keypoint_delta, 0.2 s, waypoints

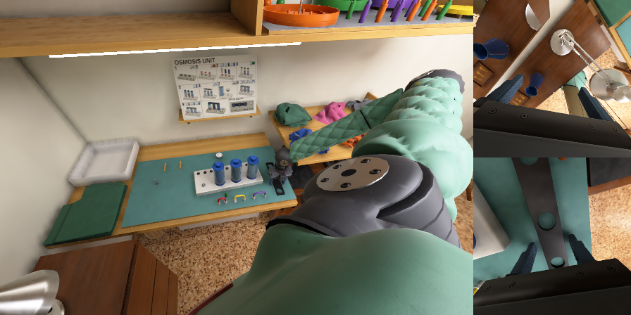R 226 812 579, 1 100 0, 99 -1 15, 64. L -644 324 -113, 0 100 0, 73 0 68, 110. Base. Head -43 46. Camera 839, 0 72 69, 100 0 0

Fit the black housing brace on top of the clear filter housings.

R501499502527500502470502493 L499500500 B500500500 E505498
